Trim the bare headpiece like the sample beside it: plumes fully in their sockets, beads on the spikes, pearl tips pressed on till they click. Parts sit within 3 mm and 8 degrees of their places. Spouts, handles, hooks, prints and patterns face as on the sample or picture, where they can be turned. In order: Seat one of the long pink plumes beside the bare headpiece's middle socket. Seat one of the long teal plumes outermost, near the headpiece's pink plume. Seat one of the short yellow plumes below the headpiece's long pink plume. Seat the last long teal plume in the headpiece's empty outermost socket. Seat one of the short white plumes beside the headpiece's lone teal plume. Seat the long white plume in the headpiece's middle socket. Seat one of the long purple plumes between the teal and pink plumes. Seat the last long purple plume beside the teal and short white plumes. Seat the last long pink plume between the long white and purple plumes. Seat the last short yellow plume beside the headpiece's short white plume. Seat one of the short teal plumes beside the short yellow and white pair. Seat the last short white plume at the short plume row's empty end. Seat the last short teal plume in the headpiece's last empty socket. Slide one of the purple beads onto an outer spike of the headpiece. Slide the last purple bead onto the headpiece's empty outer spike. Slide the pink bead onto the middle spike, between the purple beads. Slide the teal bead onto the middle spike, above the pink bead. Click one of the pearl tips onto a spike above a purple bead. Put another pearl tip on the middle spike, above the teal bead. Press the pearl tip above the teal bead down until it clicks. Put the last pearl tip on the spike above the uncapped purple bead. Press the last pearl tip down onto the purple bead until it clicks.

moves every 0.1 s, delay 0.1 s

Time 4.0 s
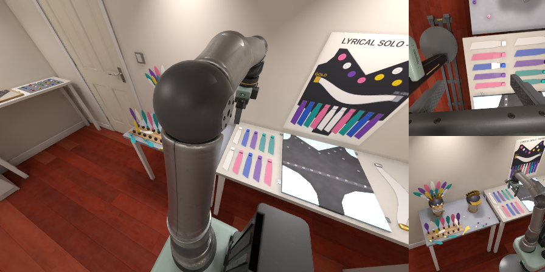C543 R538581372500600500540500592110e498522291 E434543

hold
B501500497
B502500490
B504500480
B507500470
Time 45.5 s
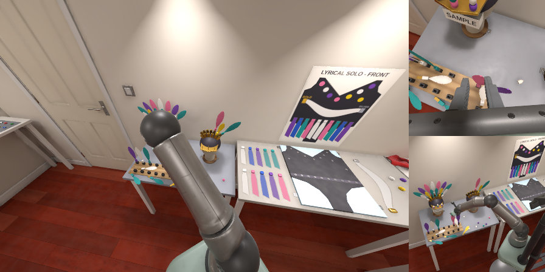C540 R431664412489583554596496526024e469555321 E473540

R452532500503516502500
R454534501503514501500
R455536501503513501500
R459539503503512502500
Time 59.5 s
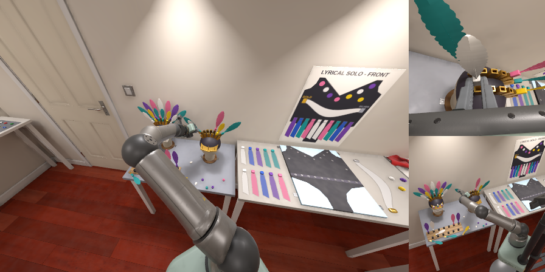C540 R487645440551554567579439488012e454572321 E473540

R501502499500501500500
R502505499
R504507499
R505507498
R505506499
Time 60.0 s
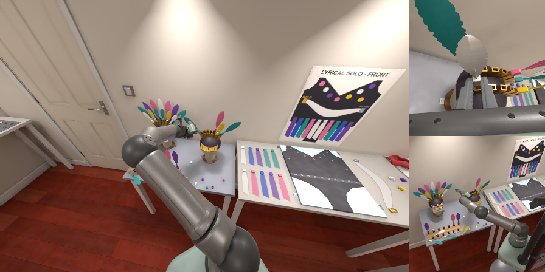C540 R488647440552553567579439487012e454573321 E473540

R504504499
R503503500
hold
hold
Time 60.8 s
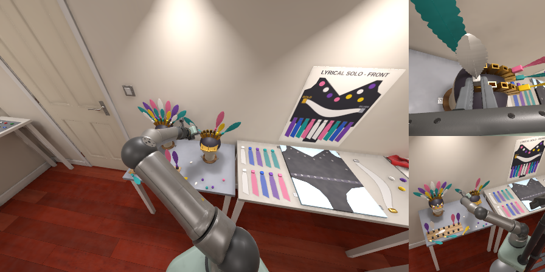C540 R491650440552553567579439487012e453574321 E473540

R509511500
R507509500
R507509500
hold
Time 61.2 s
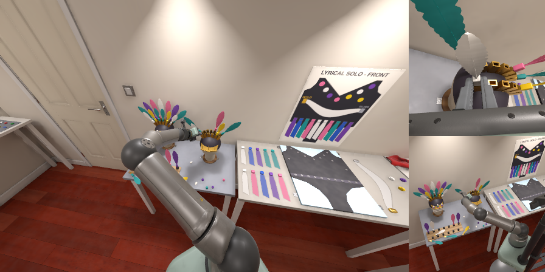C540 R492652440551552568579440487012e452577322 E473540

hold
R505507500
R503505500
R502502500
R501501500498501500510
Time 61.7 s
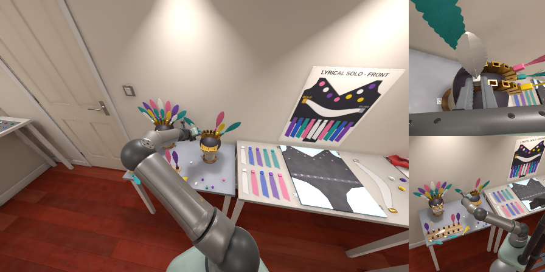C540 R492651439552552568579439487012e452576321 E473540

R501500500499501500507
hold
hold
R499500499
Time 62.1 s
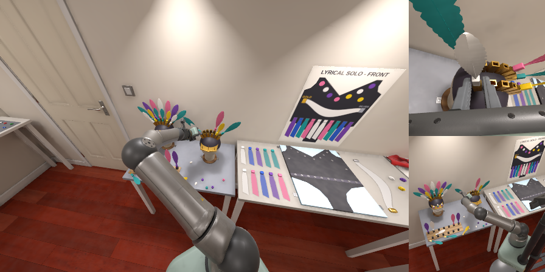C540 R492651439552553567578439487019e452576322 E473540

R497497497
R493494492
R486488485499499500500
R478483480497497501500
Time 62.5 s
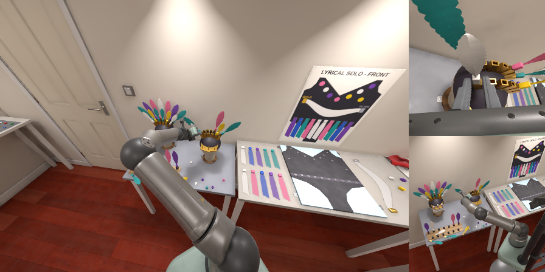C540 R491650437552553567578439487019e452574320 E473540

R469483482494494502500
R461488489492491504517
R451493498489487506500
R444496503487483507500
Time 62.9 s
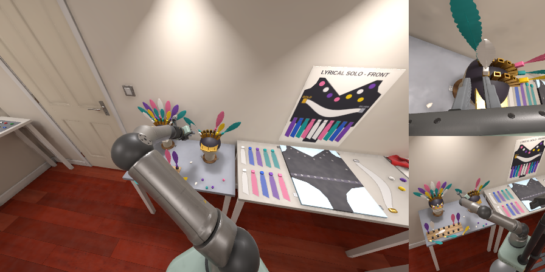C540 R477644430544560566581441499020e455563313 E473540

R441500506486480508500
R438503506486477509500
R438505506487475510500
R438507505488474511500
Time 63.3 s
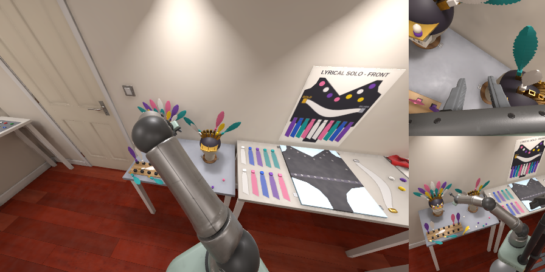C540 R452643432518577561582454534036e469555321 E473540

R439508502489473512500
R440509500490473513500
R439509498491473513500
R439510496493473514500
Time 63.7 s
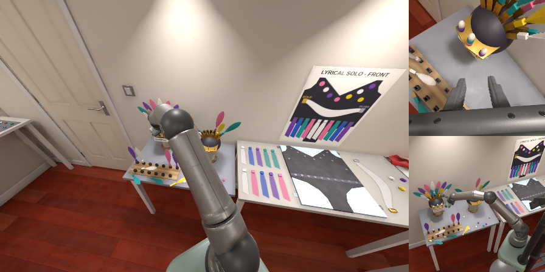C540 R421647432478587545563478574036e483563340 E473540

R440511493494475514500
R441512491495477514500
R442515488497479514500
R448518487498482512500
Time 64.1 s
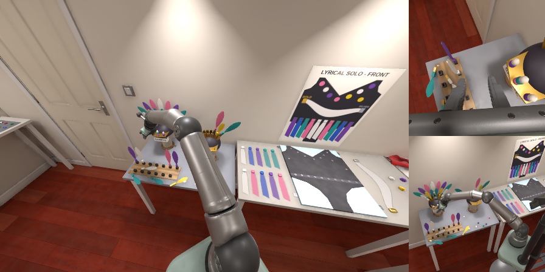C540 R395651428448582524534495594036e485581352 E473540

R459520487499486510500
R470524489499490507500
R484528494500495504500
R494534497
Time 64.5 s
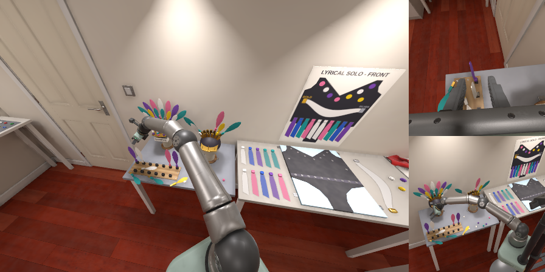C540 R379659423435575511516500599036e479597354 E473540

R499538499
R500538500
R500528500
R500516500
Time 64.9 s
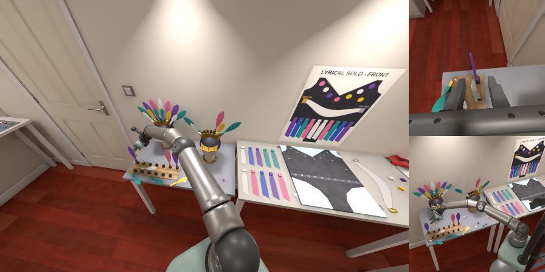C540 R378675423434575511516500599036e478607355 E473540

R500506500
hold
hold
hold
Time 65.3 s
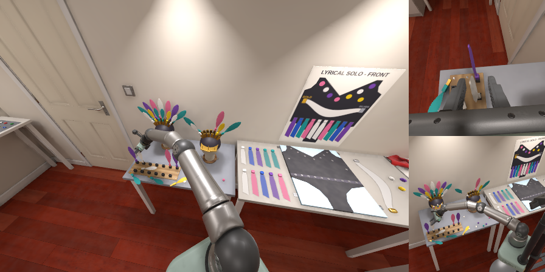C540 R378678423434574511516499599036e478608356 E473540

R500501500500500500464
hold
R500500500
hold
R500497501
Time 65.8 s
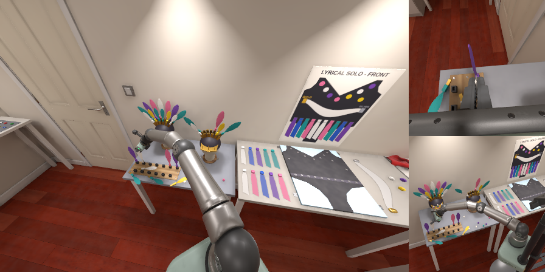C540 R378678423434574511516500599002e478608356 E473540

R500491501
R501481501500500500500
R503470501
R510462501
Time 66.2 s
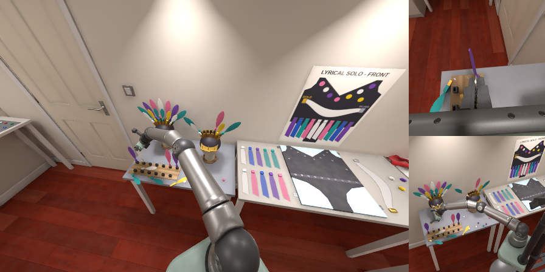C540 R378672423434574511516500599001e479603355 E473540

R519459500
R531460500
R540462500
R546465501
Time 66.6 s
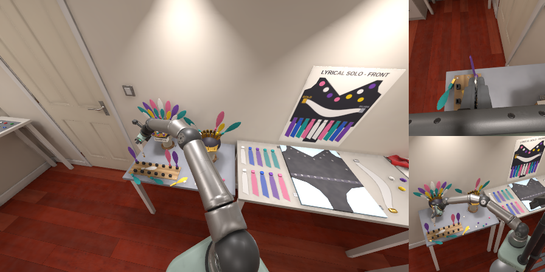C540 R386657423434574511516499599001e488589356 E473540

R549468502
R550471502
R552473502
R552474502
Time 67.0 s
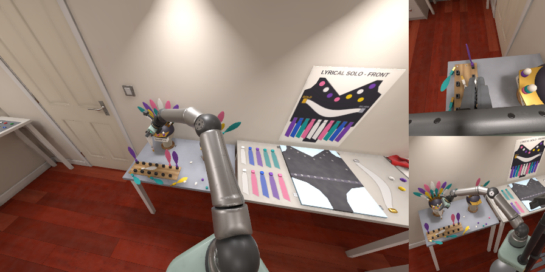C540 R410641424434574511516499599001e511570354 E473540

R553475502
R554476503
R554477504
R554479504
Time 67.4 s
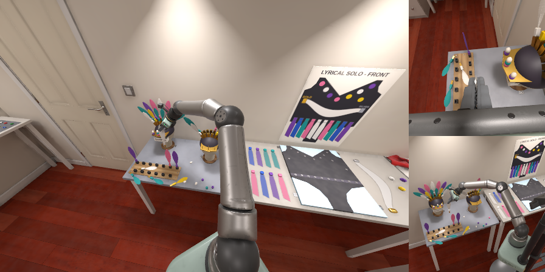C540 R434630426434574511516500599001e528562349 E473540

R554479504
R554479505e533494489
R555481506e531497490
R555481507
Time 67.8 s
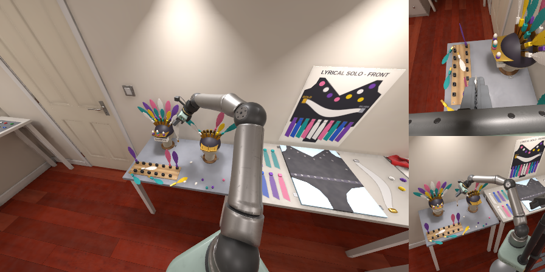C540 R458620428434574511516500599001e542558344 E473540

R554481508
R554483510
R555485512
R554486515
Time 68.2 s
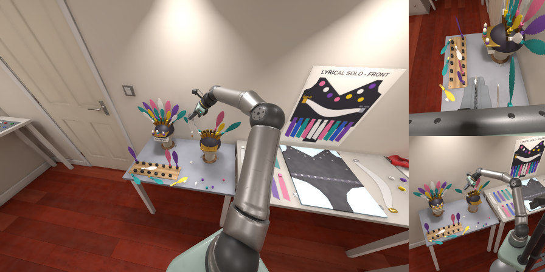C540 R479613431434574511516500599001e550557341 E473540

R553487519
R547492524
R536497527
R523500525
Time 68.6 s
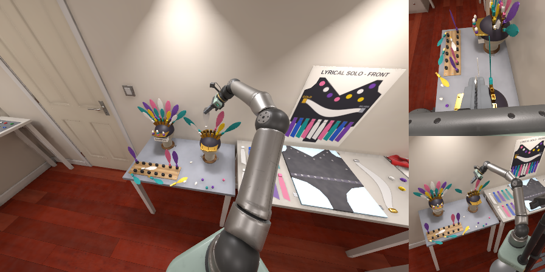C540 R504607441434574511516500599001e554567347 E473540

R512502518500500500500
R505502510
R501502504
hold
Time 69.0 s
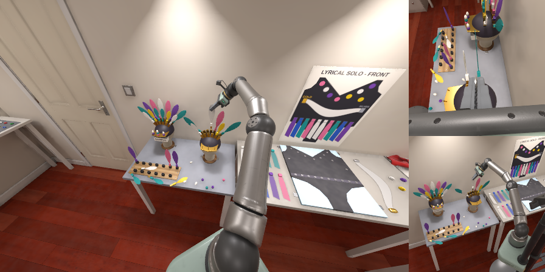C540 R510608448434574510516500599001e551574352 E473540

hold
hold
R500502500
R499505499
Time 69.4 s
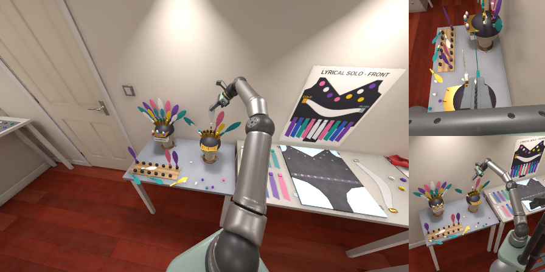C540 R509608448434574511516500599001e551574352 E473540

R499507499500500499500
R499508499
R499507500
R500505500
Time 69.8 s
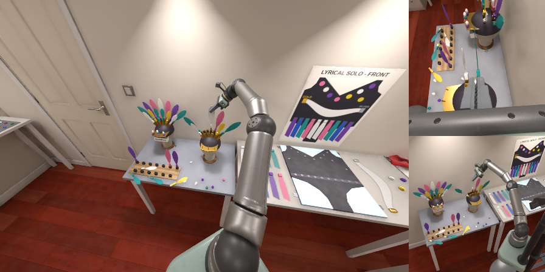C540 R509612448435575511516500599001e552573351 E473540

R500503500
hold
hold
R499505500
R499508500
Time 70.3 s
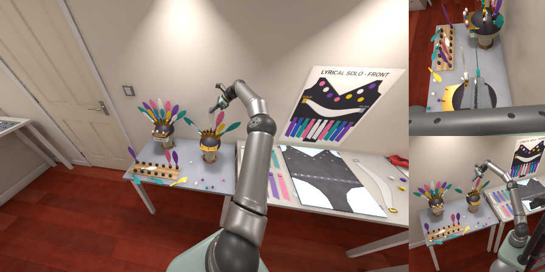C540 R509613448435575511516500599001e552573351 E473540

R499511500
R499514501
R499514501
R499511500
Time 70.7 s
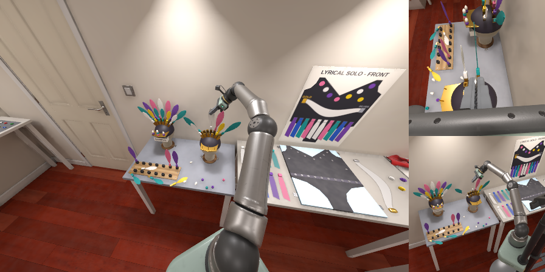C540 R509616448435575511516500599001e553574351 E473540

R499508500
hold
hold
R499506501
R499504501
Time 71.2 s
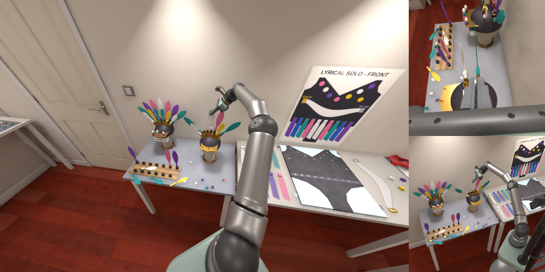C540 R509616448435575511516499599001e553574351 E473540

R499502502
R500500502499500500518
R500500501
hold
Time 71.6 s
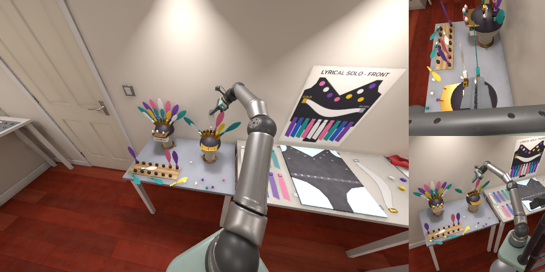C540 R509616448435575510516501599017e552575352 E473540

hold
R500499500
R503496500
R508491499
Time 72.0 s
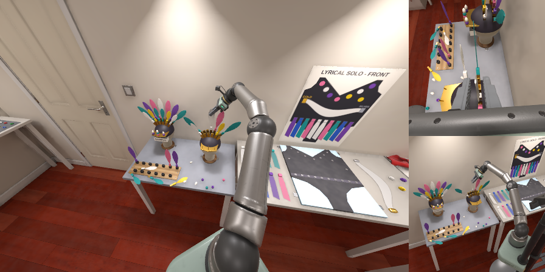C540 R510615448435575510516500599019e552575352 E473540

R516482497
R521475495
R518476494500500499500
R510483493500500498500
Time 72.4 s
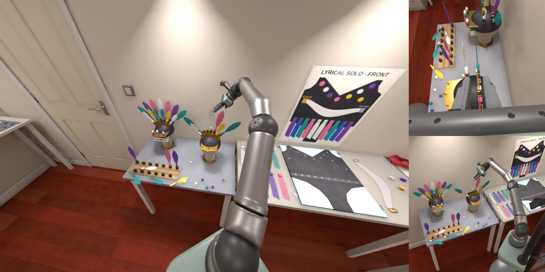C540 R517606446435575510516500599019e553573350 E473540

R498493489500500497500
R487502484499499496500
R475512482499499494500
R465522481499500492516
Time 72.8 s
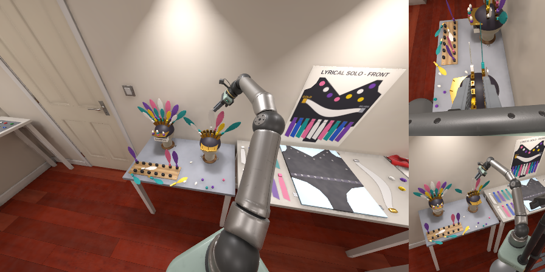C540 R512607440440579509515500599019e554564344 E473540

R460528480498500490500
R459530480498500489500e483483494
R459532482498500488500
R459532482498500487500
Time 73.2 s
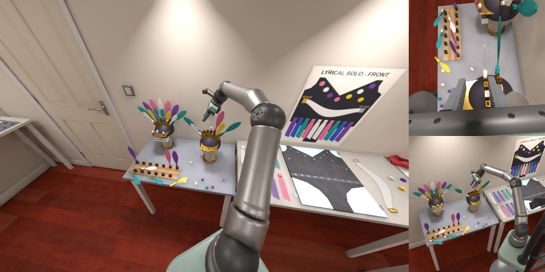C540 R494620431454588507515500599035e546556341 E473540

R459532483498500487500
R460533483498500487500
R461533483498500487500
R460533483498500487500
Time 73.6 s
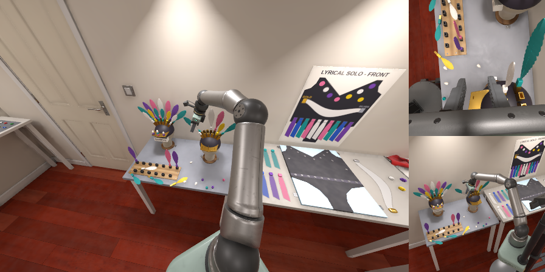C540 R476635423472596504515500599035e531554343 E473540

R461534484498500487500
R461535485498500488500
R461535485498500489500
R464536486498500490500
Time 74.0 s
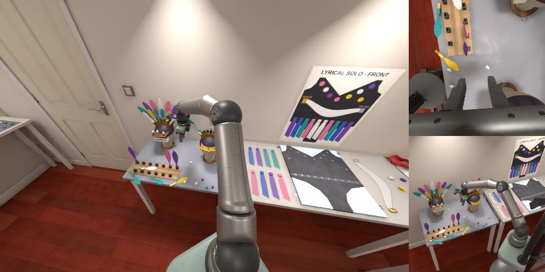C540 R459650416490600501515500599035e513559347 E473540

R469536488499500492500
R475536490500500494500
R486537494500500497500
R495538498e493521512
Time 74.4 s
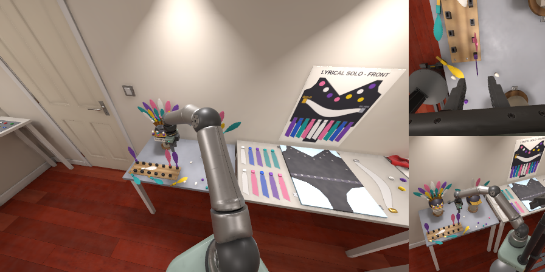C540 R449664412500600500515500599035e502565349 E473540

R500538500
R500536500500500500500
R499527500
R500516501
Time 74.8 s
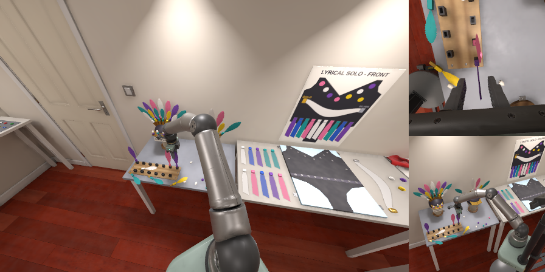C540 R448680412500600500515500599035e500574354 E473540

R500507500
hold
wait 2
R500500499
R500500498500500500464
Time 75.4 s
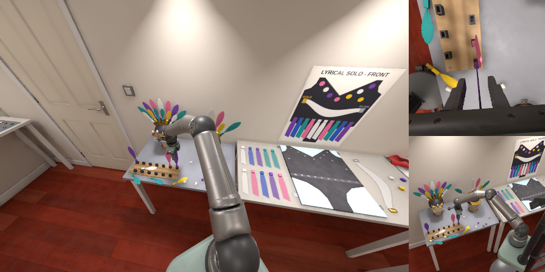C540 R448683412500600500515500599035e499576355 E473540

hold
hold
hold
R500499500
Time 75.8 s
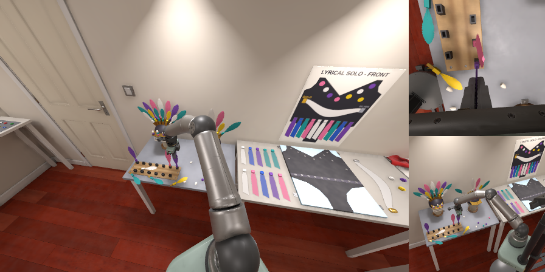C540 R448683411500600500515500599002e499576354 E473540

R500494500
R500487500
R501475500
R504464500
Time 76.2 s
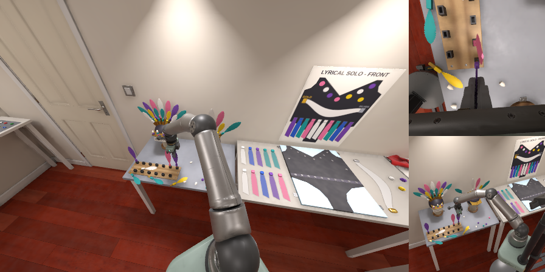C540 R448677411500600500515500599002e500572353 E473540

R509453499
R514447498
R519444499
R521445499
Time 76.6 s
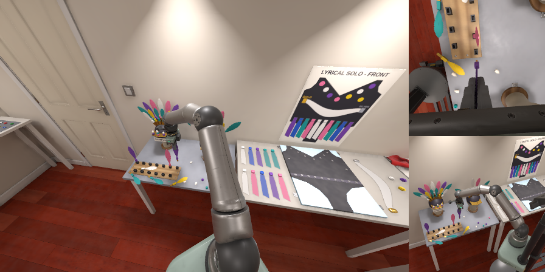C540 R453658411500600500515500599002e504563348 E473540

R523446500
R524447500e519478484
R525447500
R527448501
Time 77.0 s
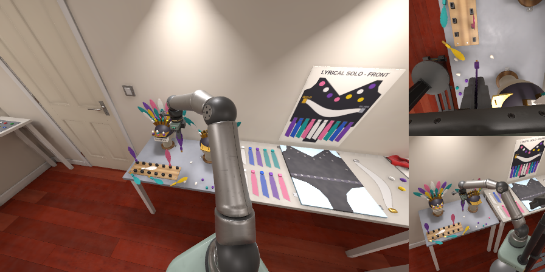C540 R464631411500600500515500599002e514549338 E473540

R528449501500500501500
R530451502500500502500
R532451503500500503500
R533452504500500505500
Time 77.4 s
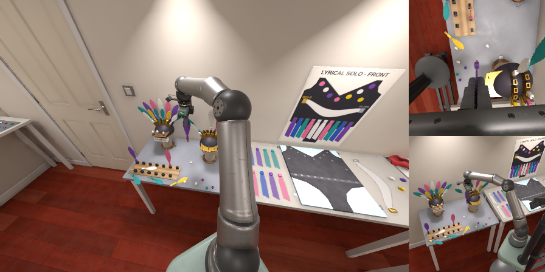C540 R478609412497600501515500599002e521542331 E473540

R535454505501500506500
R537457506501500506500
R538459507501500506500
R541462509501500507500
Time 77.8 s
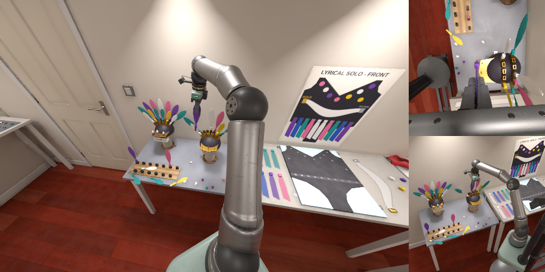C540 R494589415487599502515500599002e528540328 E473540

R545466511501500507500
R548472513501500507500
R549480515501500508500
R551489517501500508500
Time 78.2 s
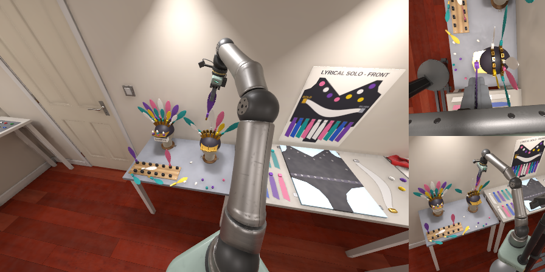C540 R515576420476597504515500599002e537544332 E473540

R551501520501500507500
R548512522501500507500
R543524522501500507500
R538534522501500507500
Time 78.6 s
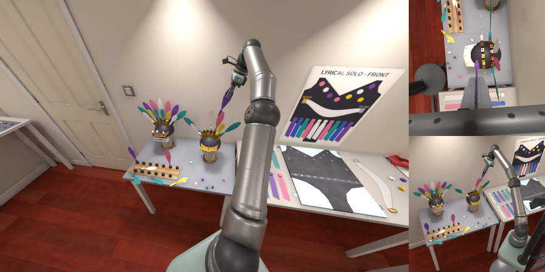C540 R534579428466594505515500599002e544554340 E473540

R530543521502501507500
R522549520502501507500
R513552517501500506500
R504554517501500505500
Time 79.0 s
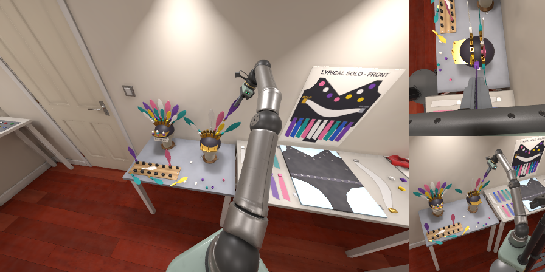C540 R546601438455589507515500599002e554570348 E473540

R496551513501500504500e515513501
R491544508501500503500e512509499
R491530505501500502500
R492517503
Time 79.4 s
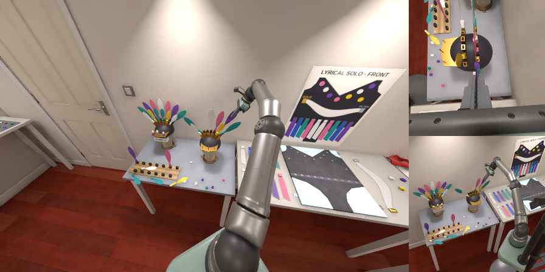C540 R543619442451587507515500599002e558574349 E473540

R497506501
R499502500
hold
hold
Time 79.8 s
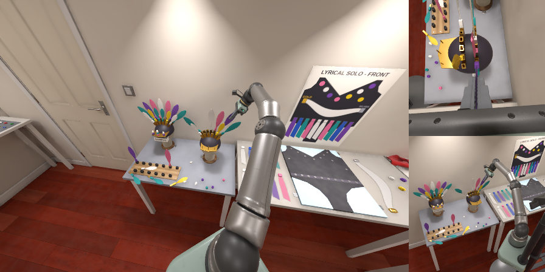C540 R542622443451587508515500599002e559574348 E473540

R499503500500500501500
R498506500500501502500
R497509500
R495510500
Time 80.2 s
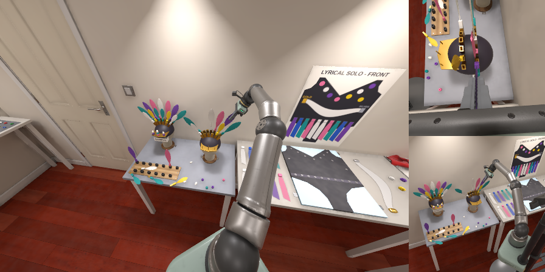C540 R541624443449586508516500599002e560574348 E473540

R492512501
R492513501
R491515502
R492513502
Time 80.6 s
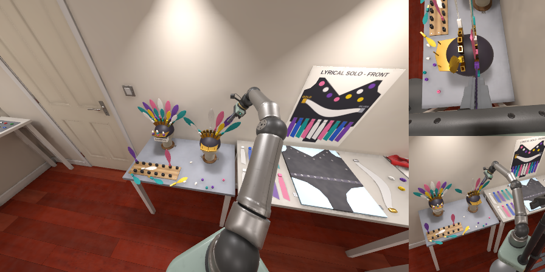C540 R539629443449586509516500599002e560574348 E473540

R494509501
hold
hold
R496505501
R497503501
